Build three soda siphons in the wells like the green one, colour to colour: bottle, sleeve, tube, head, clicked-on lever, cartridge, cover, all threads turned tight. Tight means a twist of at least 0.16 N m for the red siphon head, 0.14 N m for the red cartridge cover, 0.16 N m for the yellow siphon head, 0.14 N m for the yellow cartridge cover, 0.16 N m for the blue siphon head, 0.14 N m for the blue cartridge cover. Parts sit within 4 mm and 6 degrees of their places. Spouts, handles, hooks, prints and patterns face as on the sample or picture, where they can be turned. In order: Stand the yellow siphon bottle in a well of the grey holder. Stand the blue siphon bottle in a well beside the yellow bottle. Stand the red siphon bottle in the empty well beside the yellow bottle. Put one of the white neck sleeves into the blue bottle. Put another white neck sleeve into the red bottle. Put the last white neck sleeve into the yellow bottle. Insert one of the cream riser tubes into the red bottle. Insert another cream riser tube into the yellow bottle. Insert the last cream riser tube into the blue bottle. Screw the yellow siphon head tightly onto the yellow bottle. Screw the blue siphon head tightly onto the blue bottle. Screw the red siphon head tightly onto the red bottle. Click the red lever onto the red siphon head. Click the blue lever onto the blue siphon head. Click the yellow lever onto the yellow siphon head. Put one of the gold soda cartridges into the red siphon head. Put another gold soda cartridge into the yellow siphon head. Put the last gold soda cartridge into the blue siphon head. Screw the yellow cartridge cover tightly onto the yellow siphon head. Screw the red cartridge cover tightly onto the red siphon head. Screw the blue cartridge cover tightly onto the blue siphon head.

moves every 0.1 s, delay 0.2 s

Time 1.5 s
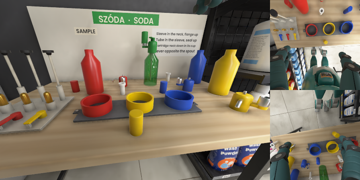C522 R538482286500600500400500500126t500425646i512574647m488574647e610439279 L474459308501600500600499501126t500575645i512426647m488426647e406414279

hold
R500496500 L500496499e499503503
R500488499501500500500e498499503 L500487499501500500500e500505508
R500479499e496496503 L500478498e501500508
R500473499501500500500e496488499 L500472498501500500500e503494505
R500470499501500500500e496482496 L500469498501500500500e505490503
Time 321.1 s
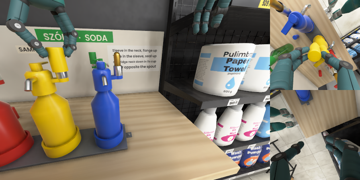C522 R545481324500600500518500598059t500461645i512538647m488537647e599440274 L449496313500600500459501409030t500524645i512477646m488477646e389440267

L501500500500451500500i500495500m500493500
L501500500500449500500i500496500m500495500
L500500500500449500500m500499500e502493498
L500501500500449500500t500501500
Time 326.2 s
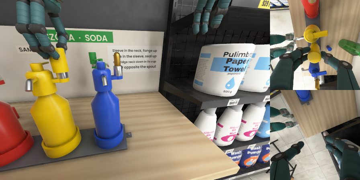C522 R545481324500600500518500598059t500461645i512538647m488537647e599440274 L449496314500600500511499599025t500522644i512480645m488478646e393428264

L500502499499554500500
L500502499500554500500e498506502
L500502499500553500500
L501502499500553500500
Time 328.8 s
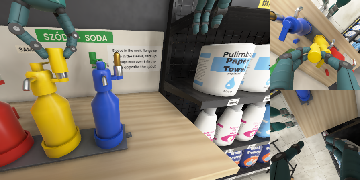C522 R545481324500600500518500598059t500461645i512538647m488537647e599440274 L449496313500600500436500423028t500524645i512479646m488477646e389440267

L500500500501465500500t500503500i500496500m500496500
L501500500501454500500t500506500i500492500m500494500
L500500500500449500500i500493500e501493498
L501500500500448500500t500504501
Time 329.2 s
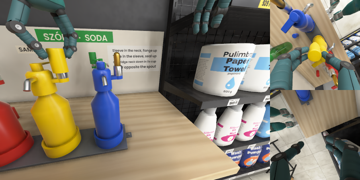C522 R545481324500600500518500598059t500461645i512538647m488537647e599440274 L449496313500600500474500403036t500527645i512475646m488473647e389440267

L501500500500448500500i500498501
L501500500500448500500e502493498
L500500501500447500500
L501500501501447500500
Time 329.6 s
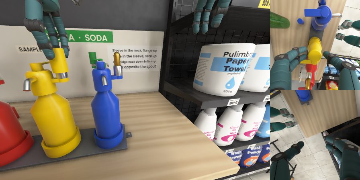C522 R545481324500600500518500598059t500461645i512538647m488537647e599440274 L449496313500600500549500413044t500531646i512470647m488470647e390437266

L501501500500447500500
L500500500500448500500e502492498
L500500501500448500500
L500500501501448501500
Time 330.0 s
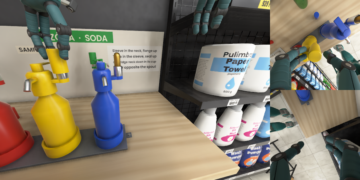C522 R545481324500600500518500598059t500461645i512538647m488537647e599440274 L449496313500600500598500481044t500531646i512470647m488470647e391434266

L500499501500447501500
L500500500500447500500e503492498
L500501500500447500500
L499500500501447500500
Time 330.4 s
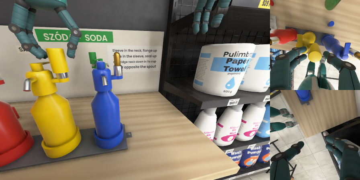C522 R545481324500600500518500598059t500461645i512538647m488537647e599440274 L449496314500600500588500548044t500531646i512470647m488470647e392431265

L499500501501448500500
L499500501500447500500e504490497
L500500500500447500500
L500499500500448500500
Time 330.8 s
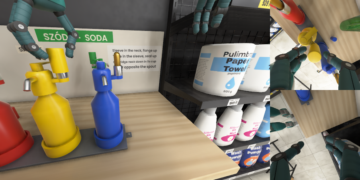C522 R545481324500600500518500598059t500461645i512538647m488537647e599440274 L449496314500600500529500596044t500531646i512470647m488470647e393428264

L500501499500448500500
L499500500500448500500
L499500500500448500500e505491498
L500500500500447500500
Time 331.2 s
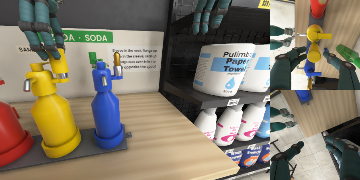C522 R545481324500600500518500598059t500461645i512538647m488537647e599440274 L449496314500600500454500589044t500531646i512470647m488470647e394425263

L500500499500447501500
L500499499500448501500
L500500500500449500500t500495500i500505500m500504500e506490497
L500500500500452500500i500506500m500510500
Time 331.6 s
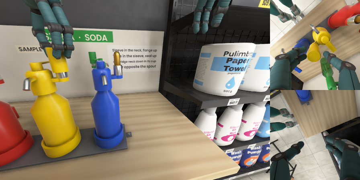C522 R545481324500600500518500598059t500461645i512538647m488537647e599440274 L449496313500600500405500531044t500531646i512470647m488470647e396421262

L500500499500460500500t500495500m500505500
L500501500500476500500t500495500i500506500m500505500
Lt500497500i500502500m500501500
L499500500t500493498i500505499m500506499
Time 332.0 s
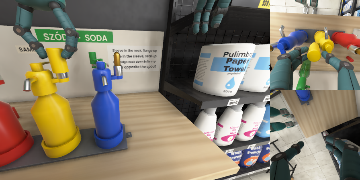C522 R545481324500600500518500598059t500461645i512538647m488537647e599440274 L449496313500600500403500475032t500525646i512476647m488476647e398418261

L499500500500500500500t500486495i500511496m500511497
Lt500480491i500517494m500517494
Lt500482493
Lt500482493i500516495m500516495
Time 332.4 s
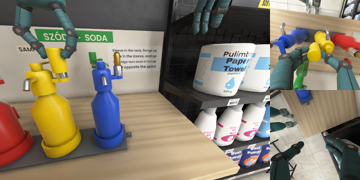C522 R545481324500600500518500598059t500461645i512538647m488537647e599440274 L448496313500600500403500474026t500522645i512478646m488479646e398418261

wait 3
L500500500500503500500
L500501500500518500500
L500503500500534500500i500515495m500514495
L500503500500545500500
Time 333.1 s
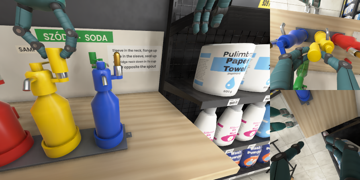C522 R545481324500600500518500598059t500461645i512538647m488537647e599440274 L449496313500600500402500479025t500522645i512478646m488479646e398419261

L499502500500550500500i500516495m500515495e497507503
L499502500500553500500t500481492i500517494m500517494
L499502500500553500500
L499502500500553500500
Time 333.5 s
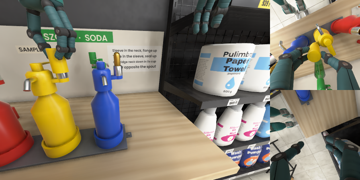C522 R545481324500600500518500598059t500461645i512538647m488537647e599440274 L449497314500600501415500553025t500521644i512478646m488479646e396422262

L499502501500553501500t500480492
L500502500500553501500e498507503
L500503500499553500500
L500502500499553500500
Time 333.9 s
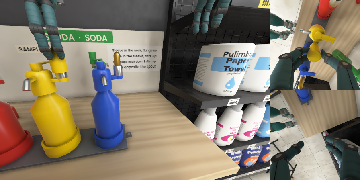C522 R545481324500600500518500598059t500461645i512538647m488537647e599440274 L449497314500600501467499595025t500521644i512478646m488479646e394426264

L499502500500552500500
L499502500500552500500e497506501
L499502500500553500500
L500503500500553500500
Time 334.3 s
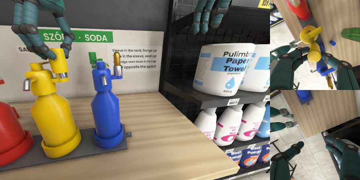C522 R545481324500600500518500598059t500461645i512538647m488537647e599440274 L449497314500600500551500586025t500521644i512478646m488479646e393430265

L500503500500553500500e498506502
L499502500500553500500
L499502500500553500500
L499502500500552500500
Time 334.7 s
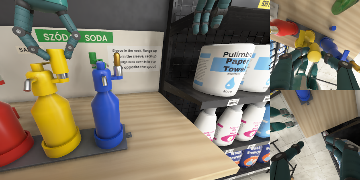C522 R545481324500600500518500598059t500461645i512538647m488537647e598440274 L449497313500600500597500525025t500521644i512479646m488480646e392432265

L499502499500552500500e498506501
L499502499500553500500
L499502500500553500500
L499502500499552500500e499506502
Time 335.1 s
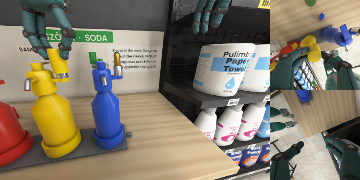C522 R545481324500600500518500598059t500461645i512538647m488537647e599440274 L449497313500600500591500458025t500521644i512478646m488480646e391435266

L499502500499553500500
L499502500500553500500
L499502501500553500500
L499502501500552500500e499504501
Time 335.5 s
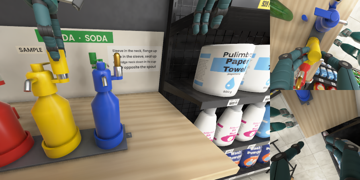C522 R545481324500600500518500598059t500461645i512538647m488537647e598441274 L449497313500600500535500406025t500521644i512478646m488480646e390438266

L499502500500551500500
L499502500500548500500
L499502501499540500500
L500502501499524500500
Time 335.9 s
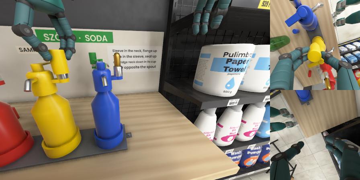C522 R545481324500600500518500598059t500461645i512538647m488537647e598441274 L449497313500600501454501411025t500521644i512478646m488480646e389441267

L500502500500509500500
hold
hold
L500501500t500485495i500513497m500513496
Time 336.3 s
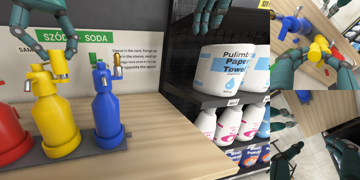C522 R545481324500600500518500598059t500461645i512538647m488537647e598441274 L449497313500600500436501424026t500522645i512478646m488479646e389442267

L500500500t500495499i500504499m500505499
Lt500501500i500499500m500499500
L500500500500496500500t500502500i500498500m500498500
L500500500500481500500t500503500i500497500m500497500e502495500
L500500500500465500500t500503500i500496500m500496500
L501499500500454500500t500506500i500494500m500493500
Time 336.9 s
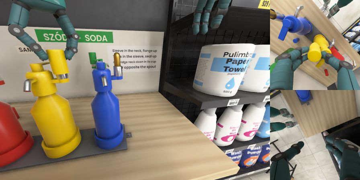C522 R545481324500600500518500598059t500461645i512538647m488537647e599440274 L449497313500600500445500416031t500525645i512476646m488477646e389441267

L501499500500449500500
L501500500500447500500i500497500e503492499
L500500500500447500500
L500500500500447501500
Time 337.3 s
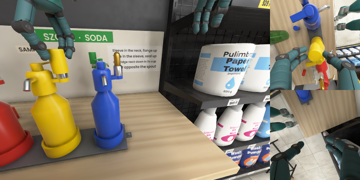C522 R545481324500600500518500598059t500461645i512538647m488537647e599440274 L449497313500600500514500401042t500530645i512470647m488471646e390438267

L501500501500447500500
L501500501501447500500e503491498
L500500500501447500500
L500499500500447500500
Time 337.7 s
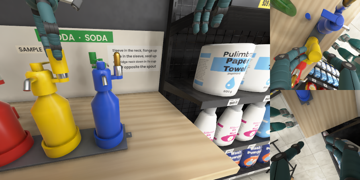C522 R545481324500600500518500598059t500461645i512538647m488537647e599440274 L449497313500600500580500439043t500530645i512470647m488470646e391435266

L500501501500447500500
L500500501500446500500e503493499
L500500500500447500500
L500500500500447500500
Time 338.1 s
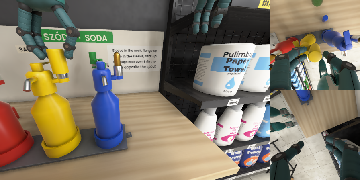C522 R545481324500600500518500598059t500461645i512538647m488537647e599440274 L449497313500600500599500514043t500530645i512470647m488470646e392433265

L499500501500447501500
L499500501500447501500e504491498
L500500500500446500500
L500500500501447500500
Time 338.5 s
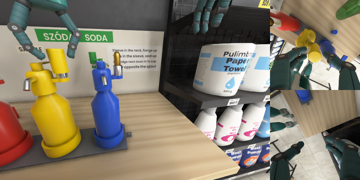C522 R545481324500600500518500598059t500461645i512538647m488537647e599440274 L449497314500600500561500580043t500530645i512470647m488470646e393430265

L499500500500447500500e504492498
L499500500500447500500
L500500500500447500500
L500501500500447500500
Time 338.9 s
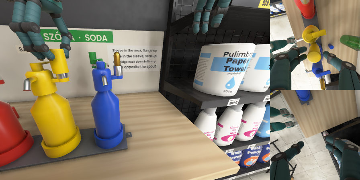C522 R545481324500600500518500598059t500461645i512538647m488537647e599440274 L449496314500600500486500599043t500530645i512470647m488470646e394426263

L500500500500447500500e505490497
L500500499500447501500
L500499500500447501500
L499501499500446500500
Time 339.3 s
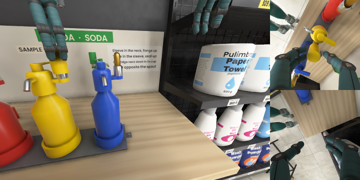C522 R545481324500600500518500598059t500461645i512538647m488537647e599440274 L449497314500600500421500561043t500530645i512470647m488470646e396423262

L500500500501447500500t500497500i500504500m500504500
L500500499500452500500t500491500i500505500m500510500
L500499499500460500500t500496500i500505500m500505500e505491497
L500500500500476500500t500496500i500505500m500505500
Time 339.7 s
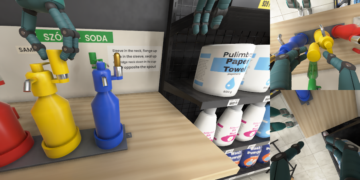C522 R545482324500600500518500598059t500461645i512538647m488537647e599441274 L449497313500600500401500489037t500527645i512473647m488473646e398420262

Lt500497500i500505500m500504500
Lt500499500i500501500m500501500
L499500500500500500500t500492498i500506498m500507498
Lt500480492i500515494m500516494
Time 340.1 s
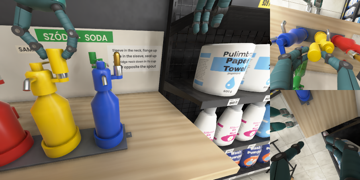C522 R545481324500600500518500598059t500461645i512538647m488537647e599440274 L449497313500600500405500469029t500524645i512476647m488477647e399418261

L500500500500503500500t500472486i500523491m500523491
L500501500500517500500t500475488i500520492m500521492
L500502500500532500500i500521493
L500502501500543500500t500477490i500520493
L500503501500548500500
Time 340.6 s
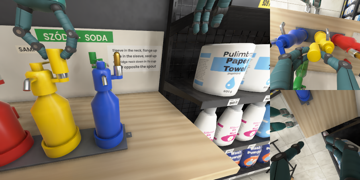C522 R545481324500600500518500598059t500461645i512538647m488537647e599440274 L449497313500600500401500484024t500520644i512478646m488479646e398420262

L500503500500549500500m500520493e496507502
L499503500499549500500
L500504500499550500500
L500505500500550500500
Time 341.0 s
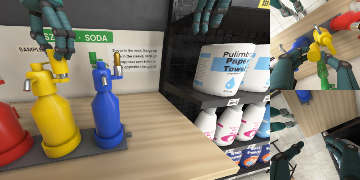C522 R545481324500600500518500598059t500461645i512538647m488537647e598440274 L449497314500600500419500559024t500521644i512478646m488479646e396423263

L499505500500550501500
L499505500499550501500e498507503
L499505500499550500500e498507503
L499505500500550500500e497507502
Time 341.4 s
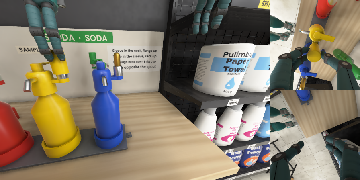C522 R545481324500600500518500598059t500461645i512538647m488537647e598441274 L449498314500600501471500596024t500520644i512478646m488479646e394427264

L499505500500550500500e497507502
L499505500500549501500
L499505500500545501500
L499505500499538500500
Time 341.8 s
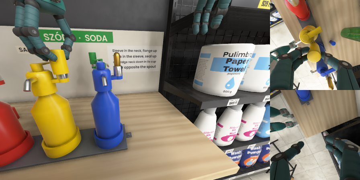C522 R545481324500600500518500598059t500461645i512538647m488537647e598441274 L449498314500600500543499590024t500520644i512478646m488479646e393429265

L498505500499523500500
hold
Lt500478491i500519494m500519493
hold
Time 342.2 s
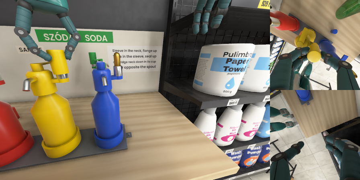C522 R545481324500600500518500598059t500461645i512538647m488537647e598440274 L449498314500600500577500563024t500520644i512478646m488480646e392431265

L499504501500501500500
L499503500500504500500
L500501498500506500500
L501501497500508500500
L501501496500509500500
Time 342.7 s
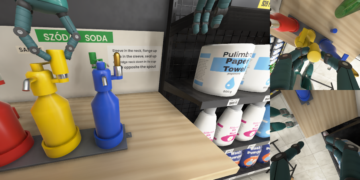C522 R545481324500600500518500598059t500461645i512538647m488537647e598440274 L449497313500600500579500561024t500521644i512478646m488480646e392431265

L501501497500507500500t500479491i500518494m500518494
hold
L500501501i500517494
Lt500479492
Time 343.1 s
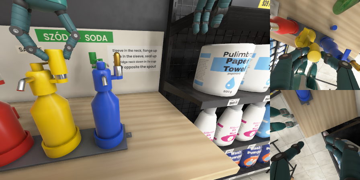C522 R545481324500600500518500598059t500461645i512538647m488537647e599440274 L450497312500600500585500553024t500521644i512478646m488480646e392431265

Lt500481493i500516495m500516495
Lt500491497i500507498m500507498
L500500500t500500499i500499500m500499500
Lt500502500i500498500m500498500
Lt500503500i500497500m500497500
Lt500503500i500497500m500497500
Lt500507500i500493500m500492500
